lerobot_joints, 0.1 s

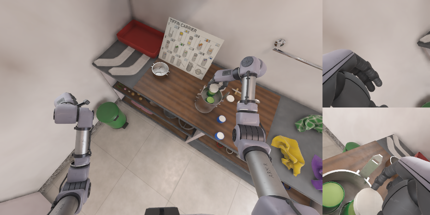R joints 40 20 66 54 -97 -70, 596 -340 201, 0 2 -100, 34 94 2, 33, tips 15 13 124, 23 78 126, 5 44 64, -12 42 58, -27 39 52. L joints 3 21 110 -16 -76 47, 499 460 235, 19 17 -97, -71 -65 -26, 32, tips 15 -23 124, 23 -71 125, 5 -71 125, -13 -71 121, -33 -71 109. Torso joints 569. Base. Camera 216 -2 856, 36 -1 -93, -3 -100 0
{"right_j1.pos": 40.4, "right_j2.pos": 20.5, "right_j3.pos": 65.9, "right_j4.pos": 54.1, "right_j5.pos": -97.3, "right_j6.pos": -70.3, "right_grip.pos": 35, "right_thumb_x.pos": 14.6, "right_thumb_y.pos": 12.5, "right_thumb_z.pos": 124.1, "right_index_x.pos": 23.3, "right_index_y.pos": 77.9, "right_index_z.pos": 125.6, "right_middle_x.pos": 5.0, "right_middle_y.pos": 44.0, "right_middle_z.pos": 64.4, "right_ring_x.pos": -11.6, "right_ring_y.pos": 41.6, "right_ring_z.pos": 57.5, "right_little_x.pos": -27.4, "right_little_y.pos": 38.5, "right_little_z.pos": 52.5, "left_j1.pos": 3.4, "left_j2.pos": 20.9, "left_j3.pos": 109.7, "left_j4.pos": -15.8, "left_j5.pos": -76.1, "left_j6.pos": 47.2, "left_grip.pos": 34, "left_thumb_x.pos": 15.1, "left_thumb_y.pos": -23.2, "left_thumb_z.pos": 123.8, "left_index_x.pos": 22.6, "left_index_y.pos": -70.6, "left_index_z.pos": 125.1, "left_middle_x.pos": 5.0, "left_middle_y.pos": -70.7, "left_middle_z.pos": 124.9, "left_ring_x.pos": -12.9, "left_ring_y.pos": -70.6, "left_ring_z.pos": 121.5, "left_little_x.pos": -33.2, "left_little_y.pos": -71.3, "left_little_z.pos": 109.3, "t1.pos": 568.8, "forward.pos": 0.0, "left.pos": 0.0, "turn_left.pos": 0.0}

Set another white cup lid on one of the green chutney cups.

{"right_j1.pos": 39.7, "right_j2.pos": 20.3, "right_j3.pos": 65.0, "right_j4.pos": 53.5, "right_j5.pos": -95.7, "right_j6.pos": -71.5, "right_grip.pos": 19, "right_thumb_x.pos": 15.4, "right_thumb_y.pos": 19.7, "right_thumb_z.pos": 123.4, "right_index_x.pos": 22.3, "right_index_y.pos": 70.2, "right_index_z.pos": 124.7, "right_middle_x.pos": 5.0, "right_middle_y.pos": 44.0, "right_middle_z.pos": 65.1, "right_ring_x.pos": -11.5, "right_ring_y.pos": 41.2, "right_ring_z.pos": 57.7, "right_little_x.pos": -27.1, "right_little_y.pos": 38.1, "right_little_z.pos": 53.0, "left_j1.pos": 3.5, "left_j2.pos": 20.9, "left_j3.pos": 109.7, "left_j4.pos": -15.8, "left_j5.pos": -76.1, "left_j6.pos": 47.1, "left_grip.pos": 33, "left_thumb_x.pos": 15.2, "left_thumb_y.pos": -23.3, "left_thumb_z.pos": 123.7, "left_index_x.pos": 22.8, "left_index_y.pos": -70.8, "left_index_z.pos": 124.9, "left_middle_x.pos": 5.0, "left_middle_y.pos": -70.0, "left_middle_z.pos": 124.9, "left_ring_x.pos": -12.8, "left_ring_y.pos": -70.6, "left_ring_z.pos": 121.4, "left_little_x.pos": -32.9, "left_little_y.pos": -72.1, "left_little_z.pos": 109.3, "t1.pos": 568.9, "forward.pos": -0.1, "left.pos": 0.0, "turn_left.pos": 0.0}
